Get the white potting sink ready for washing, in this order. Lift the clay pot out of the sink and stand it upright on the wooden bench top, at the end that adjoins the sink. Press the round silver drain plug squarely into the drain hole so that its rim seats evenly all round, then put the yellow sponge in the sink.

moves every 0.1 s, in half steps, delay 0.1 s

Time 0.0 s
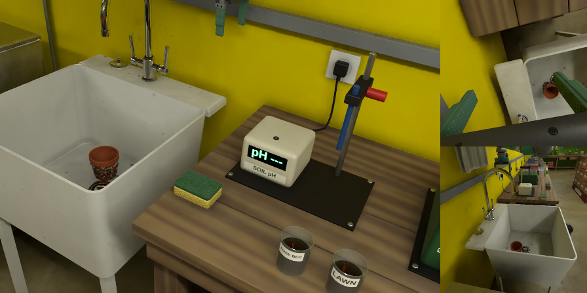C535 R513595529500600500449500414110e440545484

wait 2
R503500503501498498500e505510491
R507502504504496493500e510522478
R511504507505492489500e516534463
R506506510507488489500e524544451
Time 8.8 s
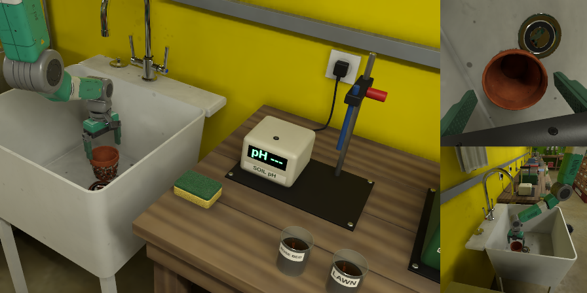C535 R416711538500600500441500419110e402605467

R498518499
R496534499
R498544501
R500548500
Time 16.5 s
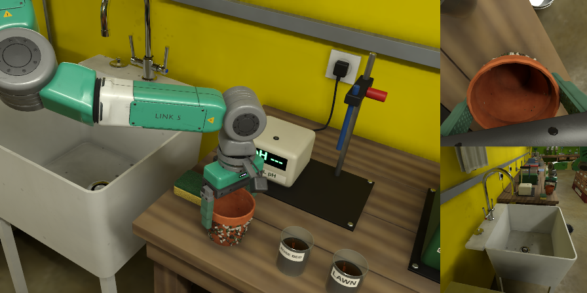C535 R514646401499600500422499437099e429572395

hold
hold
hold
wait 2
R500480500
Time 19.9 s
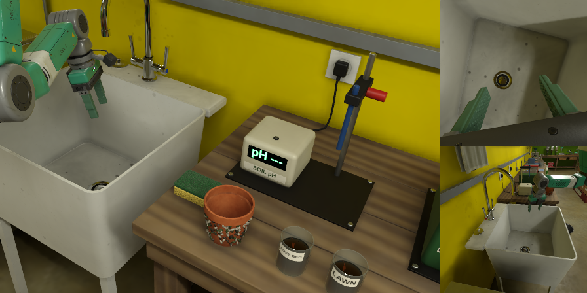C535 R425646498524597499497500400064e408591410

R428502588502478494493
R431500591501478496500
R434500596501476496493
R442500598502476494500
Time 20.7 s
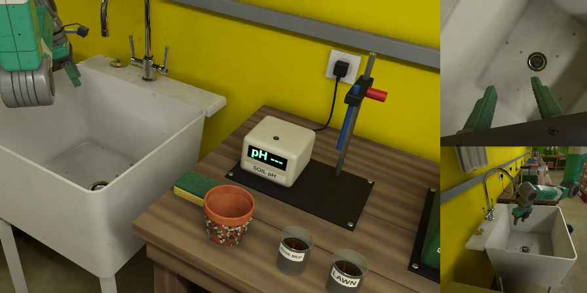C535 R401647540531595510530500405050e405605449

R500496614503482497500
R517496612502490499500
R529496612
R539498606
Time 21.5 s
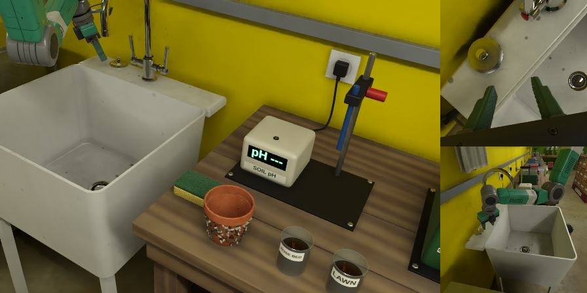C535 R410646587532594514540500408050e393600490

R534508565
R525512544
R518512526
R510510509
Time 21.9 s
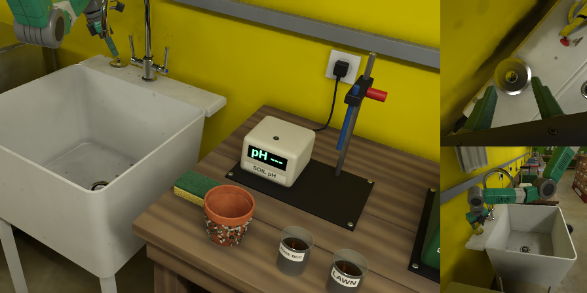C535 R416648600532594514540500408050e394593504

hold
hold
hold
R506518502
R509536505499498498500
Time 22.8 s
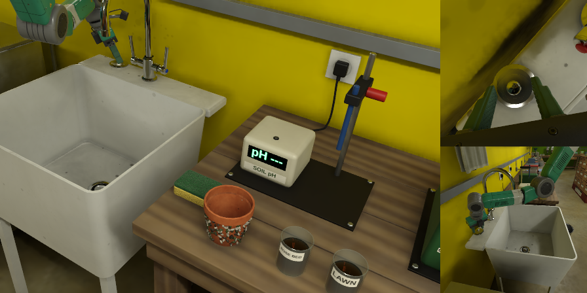C535 R419655601533593514541500409050e395592507

hold
R500500500500500500460
R500500500500500500460
R500500500500500500460
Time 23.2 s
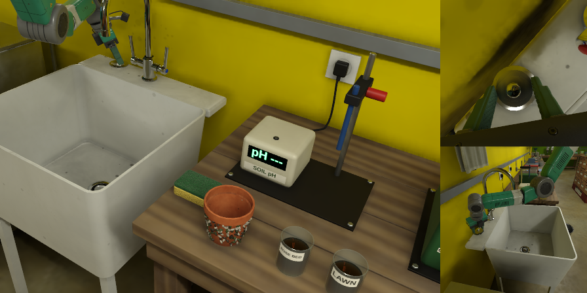C535 R419656601533593514541500409042e395592507

hold
hold
hold
R498484493
R496468484
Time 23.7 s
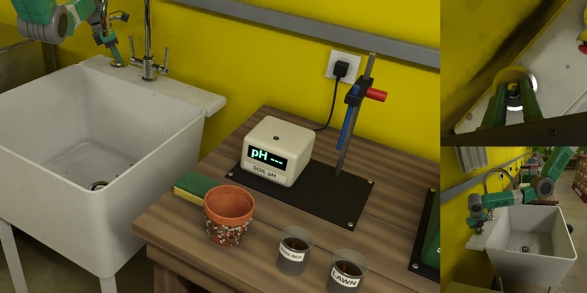C535 R419656602533593514541500409020e395592507

R491468466
R485472448500502500500
R481482424
R479490409498504499500
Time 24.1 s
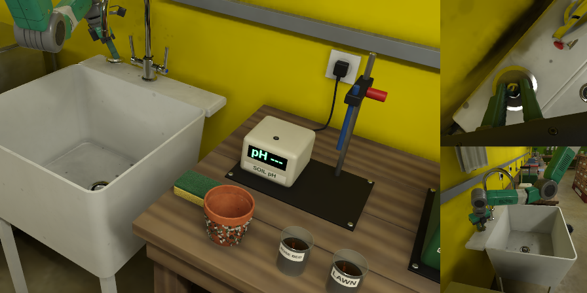C535 R417650595533593515541500409020e395596499

R479502401498504499500
R482512400498504499500
R488530401498504501500
R494548409499504502500
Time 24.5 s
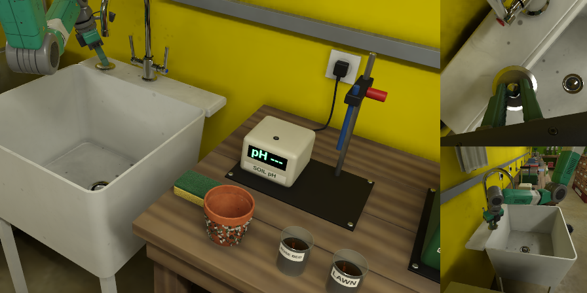C535 R413649575533593514539500408020e396603481

R498562417500504500500
R501570419500504500500
R504576424500504500500
R505580429
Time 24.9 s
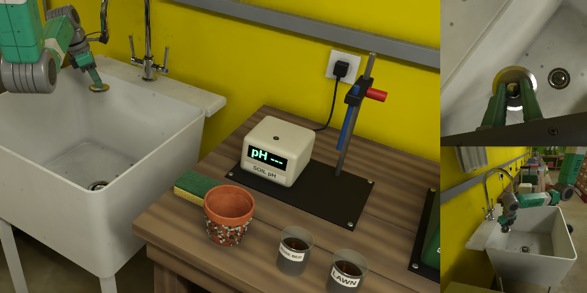C535 R412661556533593513536500407020e401606462

R506582431500502500500
R508584432500504500500
R507586436499504502500
R507586438499504502500
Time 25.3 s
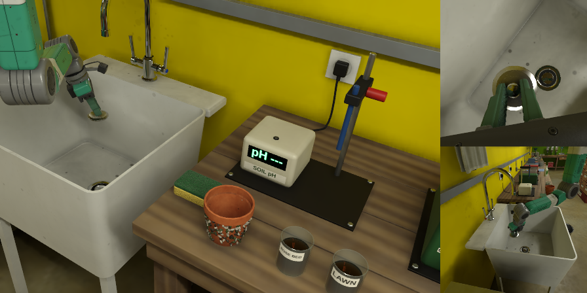C535 R413679541534593512534500406020e404605450

R508586442
R507590444500504500500
R506592448
R504594454500504500500
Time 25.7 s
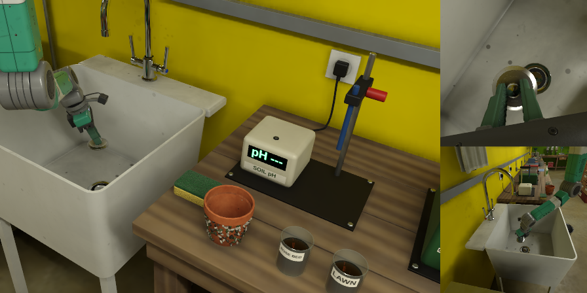C535 R415698528534594511531500405020e405605445

R503592459
R502588469500502500500
R501574480
R501562490501502502500
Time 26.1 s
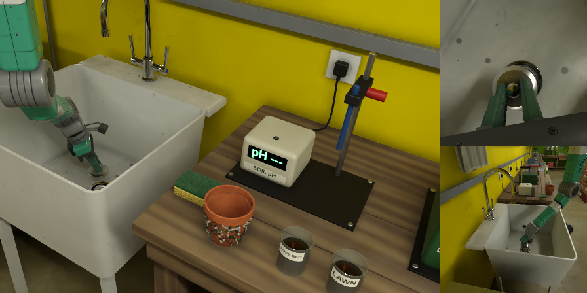C535 R415718520534593510529499404020e404605450

R502544494
R501528498
R500514500
hold
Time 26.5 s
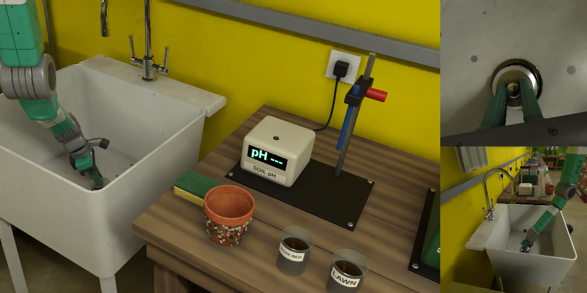C535 R416729518533594510528500404020e402606459

hold
hold
R500500500
R502510499
R505520497
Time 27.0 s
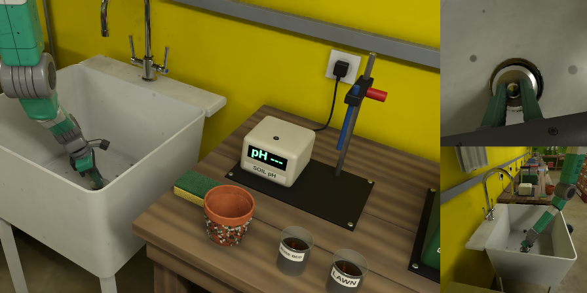C535 R416730518533594510528500404020e401606459

R502522499
R500518500
R500512500
R500508500
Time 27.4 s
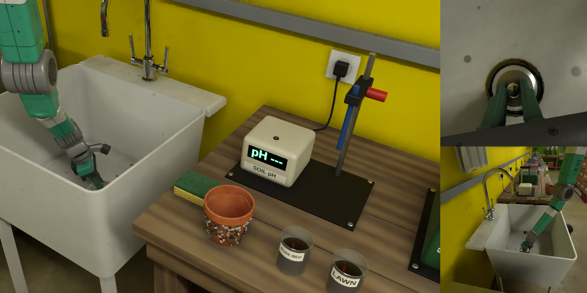C535 R416734518533594510528500404020e400606465

R500508500500500500500
R500506500
hold
R500504500
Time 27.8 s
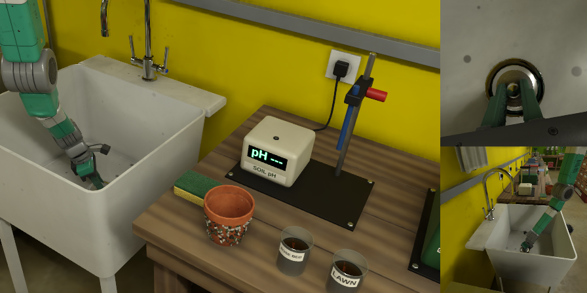C535 R416734518534594510528500404020e400606465

R500502500
hold
R500504500
hold
hold
R500500500
R500502500500500500526
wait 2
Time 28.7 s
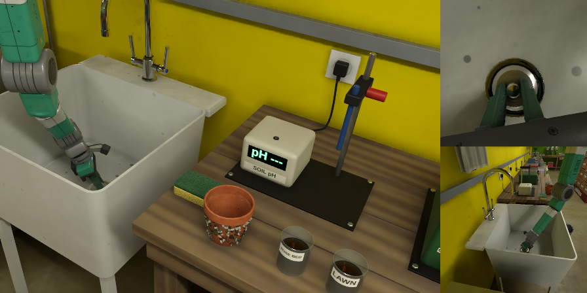C535 R416734518534594510528500404032e400606465

hold
R500496500
R500480500
R502462499
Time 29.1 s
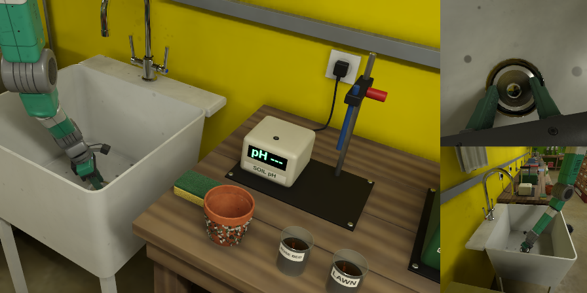C535 R416733518534594510528500404046e400606465

R509444488
R518430480499502502500
R530420465499508504500
R539416457498514506500
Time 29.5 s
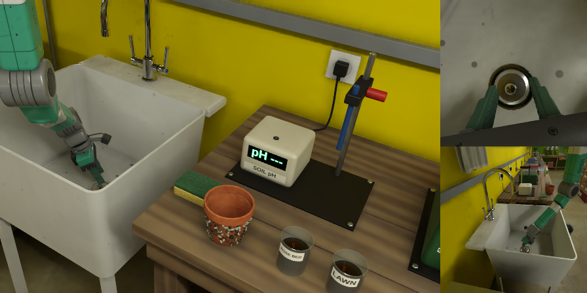C535 R419720515533594509527500404046e404605450

R545414450498518508500
R545416450498518508500
R547416449498518506500
R548418447498518506506
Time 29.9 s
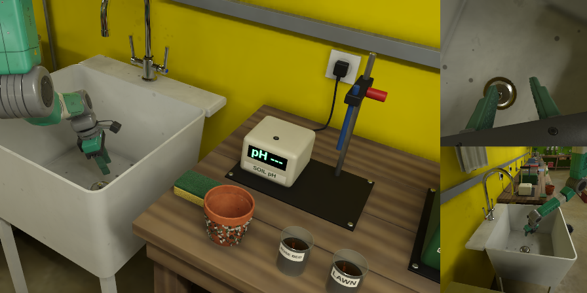C535 R428702504529596504515500401046e410601430

R550418445498518508500
R550418445500518508512
R550418445500516506500e498466439
R551418443500518506509
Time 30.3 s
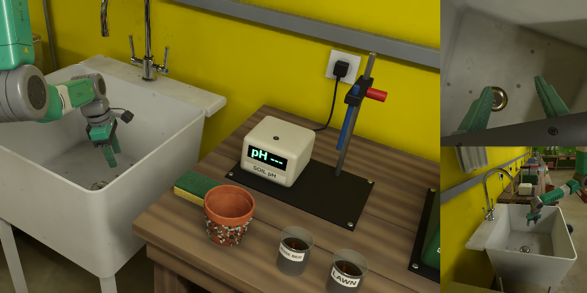C535 R438684493523597501502500400059e412594415

R553422444500518508500
R555422443498518508508
R555426443500518506500
R556428441500518506508e492470462
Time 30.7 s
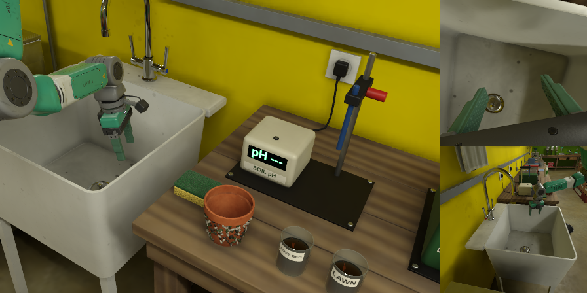C535 R448667481518598498489500401076e411586404

R561432436500516508500e490474468
R565438437500516508506
R568448434500518506500
R573456431502518507500
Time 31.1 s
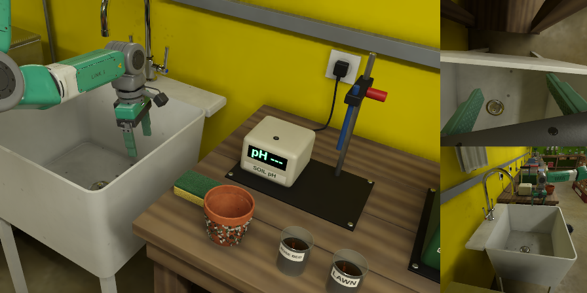C535 R461653468512599497477500403090e410580397

R575466429502518507500
R576474427502518507500e509488490
R574480425502516507500e512490495
R574486425502516507500
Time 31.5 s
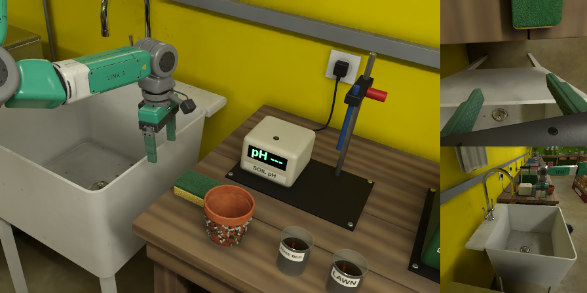C535 R477646452506600498465500406090e412577393

R574492427501516504500
R568496434501514504500
R555502443503512505500
R546508454501512502500
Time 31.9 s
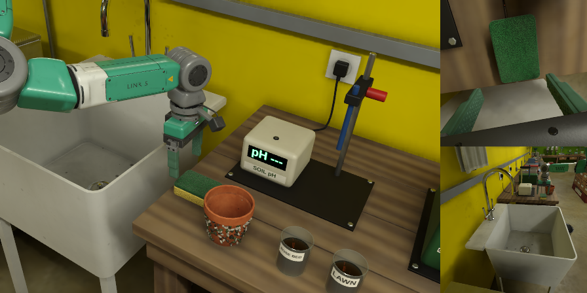C535 R492645437501600499454500411090e417574393

R527514470499508502500
R515514483499504502500
R506510493500502500500
hold
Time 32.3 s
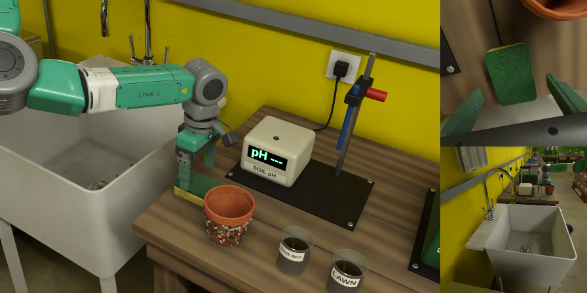C535 R497647431499600500450500413090e421573393

hold
hold
R502516499
R504530499
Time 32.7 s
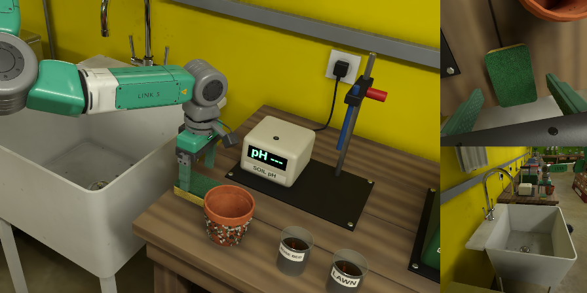C535 R497648431500600500450500414090e421573393

R504540501e500518515
R502540501
R500534500
R500524500
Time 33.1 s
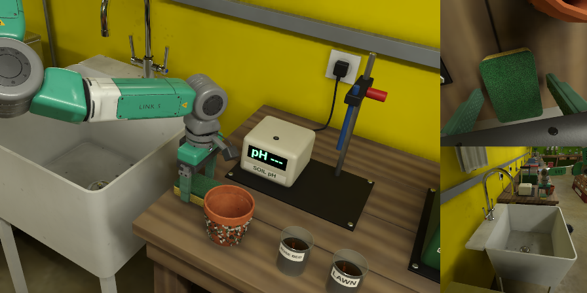C535 R498655431500600500450500414090e422576396

R500512500
hold
R502500501
R500500500500500500460
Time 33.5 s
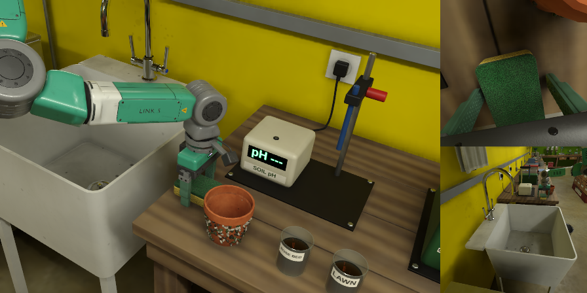C535 R498658431500600500450500413090e422577397

R500500500500500500460
R500500500500500500460
R500500500500500500479
hold
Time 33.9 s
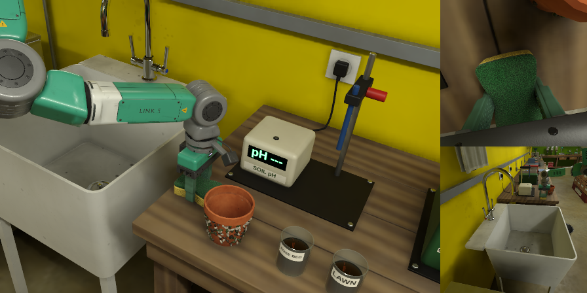C535 R498658431500600500450500413051e422577397

R500500500
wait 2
R495484505
R485468508
R468466518500502500500
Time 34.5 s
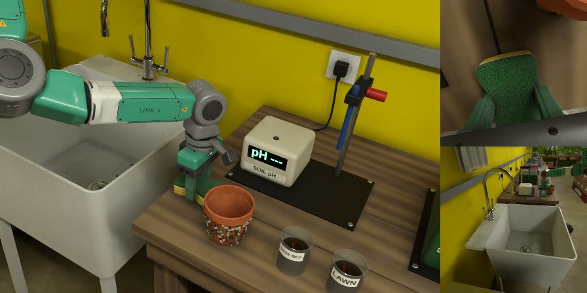C535 R498657431500600500450500414049e422577396

R450472530
R432476546500504500500
R419478553500506500500e446512500
R411484561502508501500
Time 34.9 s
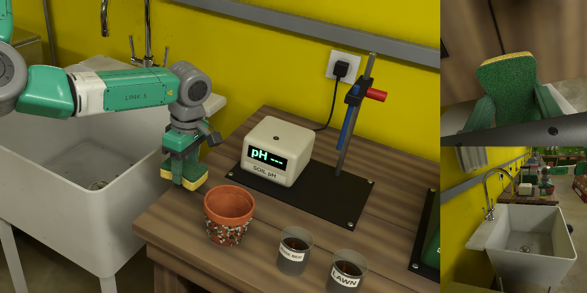C535 R488650437501600500448500414049e414577394

R410490564502508501500
R412494565499506502500
R411498567499506502500
R412512565501508502500
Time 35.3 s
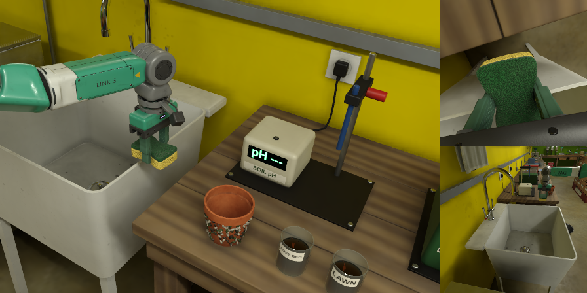C535 R469648451501600500444500417049e404579395

R413528561502508501500e464516517
R421548555500508500500
R429564549500506500500
R439580539499506502500
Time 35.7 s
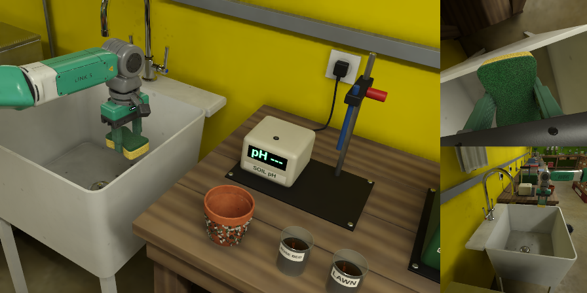C535 R451653464501600500439501421049e396582398

R445592533499508502500
R453598527502508501500e486522529
R459600522502506501500e485524531
R464602517500506500500e492526535
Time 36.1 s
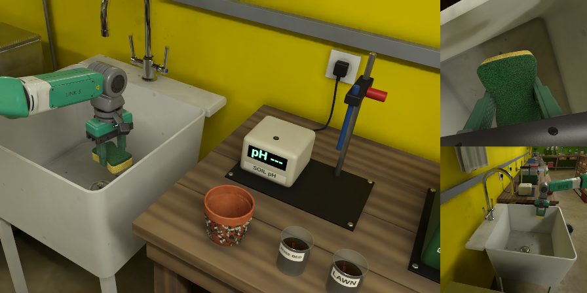C535 R439672472500600500435500424049e394586403

R473604515501508498500e498526539
R476604512501508498500e500528544
R476606510500508500500e503530549
R481606509500506500500e506530554
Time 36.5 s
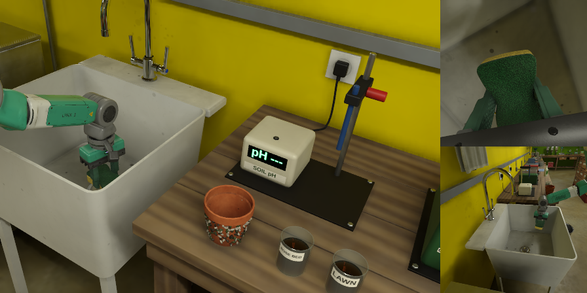C535 R433693475500600500431500427049e393592412

R485608508500506500500e510532561
R488604507e513530566
R491600504
R496584501
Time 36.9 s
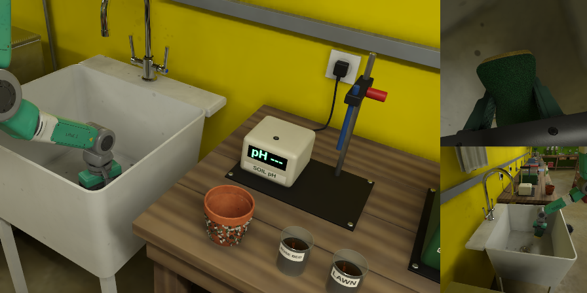C535 R429719478500600500428500431049e396599425

R498568499
R501548498
R499530498
R500514500
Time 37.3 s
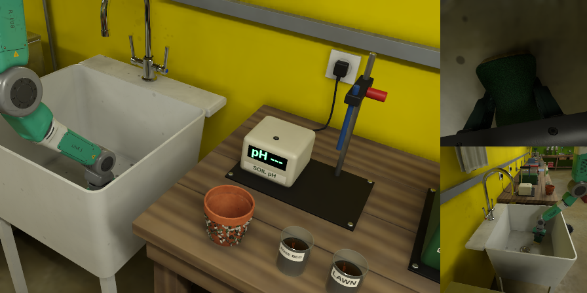C535 R428734478500600500428500431049e400604438

hold
hold
R500500500500500500539
hold
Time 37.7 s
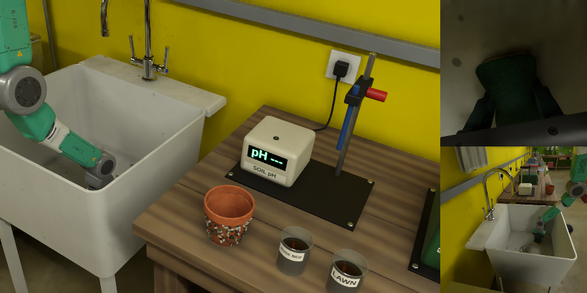C535 R428736478500600500428500431049e400604440

hold
hold
R500496500
R500482500
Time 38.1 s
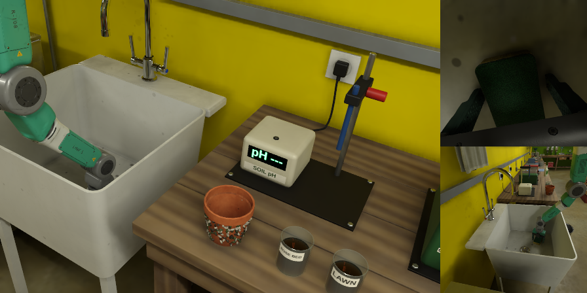C535 R428736478500600500428500431088e400604441

R501462498
R501442498
R501426498
R498412499e475474431
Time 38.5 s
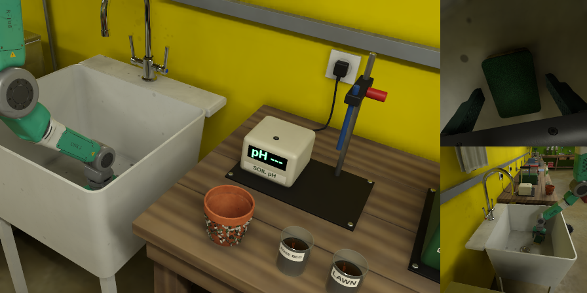C535 R428728478500600500428500431088e398602432

R498402499e474472435
R499396502e480470438
R502396501e484470444
R502394501e485470450
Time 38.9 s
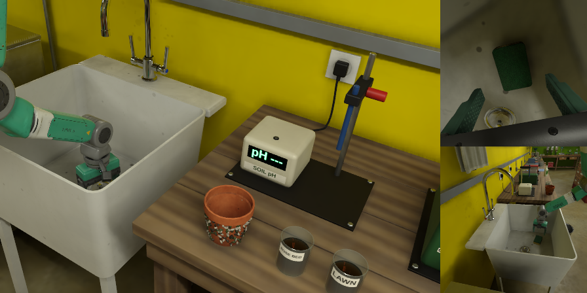C535 R428708478501600500428500431088e393596418

R500394500e487472457
R501396502e488474461
R501396502e491476466
R502398501e491478471
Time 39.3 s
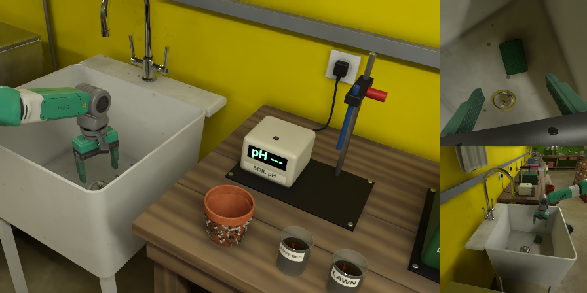C535 R428685478501600500428501431088e390590409

R500408500e494482478
R500422500e497488482
R502438501e497492489
R502456501
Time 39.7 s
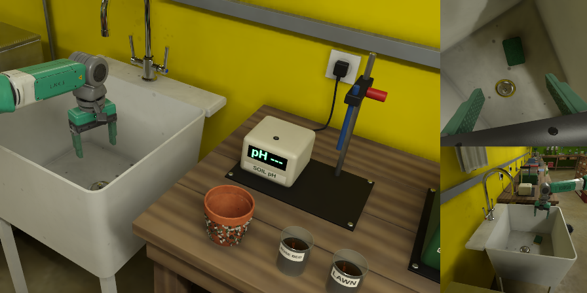C535 R428665478501600500428501431088e389586403

R500470500
R500486500
hold
hold
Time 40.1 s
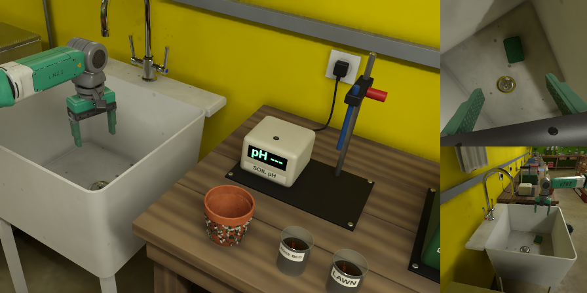C535 R428658478500600500428500431088e389585402

hold
hold
hold
hold
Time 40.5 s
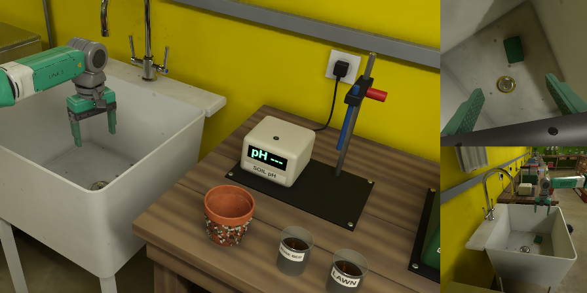C535 R428658478500600500428500431088e389585403

hold
hold
hold
hold
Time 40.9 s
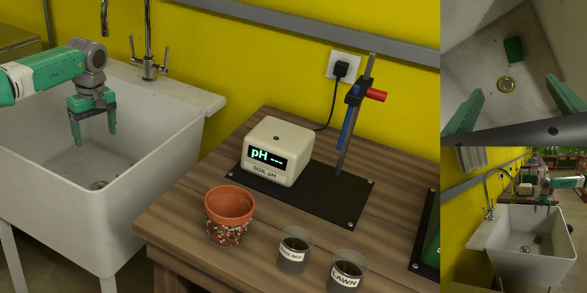C535 R428658478500600500428500431088e389585403

done
